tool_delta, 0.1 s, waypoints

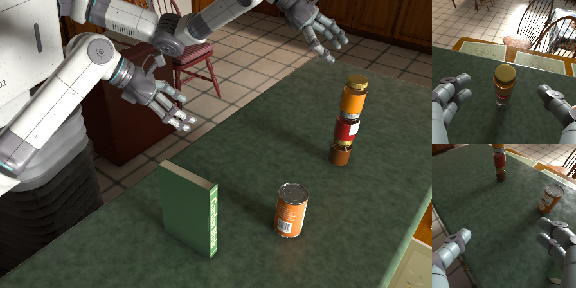R -72 471 736, 75 64 16, 21 0 -98, 91, tips 0 -55 146, 12 53 147, -12 53 147. L 286 387 873, 70 62 -35, -45 0 -89, 91, tips 0 55 145, 12 -53 147, -12 -53 147. Camera 709, 0 61 79, 100 0 0

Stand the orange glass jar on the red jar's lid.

done
